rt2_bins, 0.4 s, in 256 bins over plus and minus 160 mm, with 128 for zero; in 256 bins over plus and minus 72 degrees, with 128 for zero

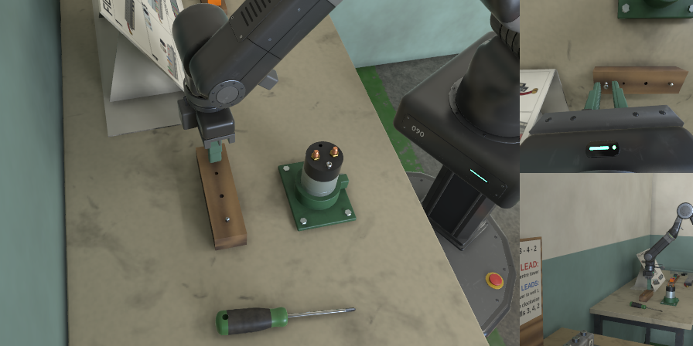R 490 -262 60, 0 0 -100, 41 91 0, 20. Camera 803 160 731, -41 -41 -82, -74 67 4

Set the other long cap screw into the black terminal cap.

0 128 128 128 128 128 128 254
